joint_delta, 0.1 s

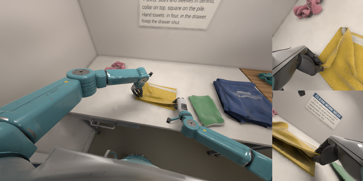R joints 32 44 -70 106 -38 -57 105, 515 -192 853, 59 9 -81, 81 -12 58, 0, tips 15 37 125, 21 47 125, 4 48 126. L joints 77 9 -95 63 65 -81 128, 541 58 850, -11 -39 -91, -34 -85 41, 0, tips 16 -35 124, 22 -49 125, 5 -48 126. Torso joints 344. Base. Head 10 50. Camera 131 14 1396, 63 11 -77, 18 -98 0

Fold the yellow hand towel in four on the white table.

R516514508535552488462500t505539480i496477488m500486492 L515504506517502480503500t504463481i496526486m500513492
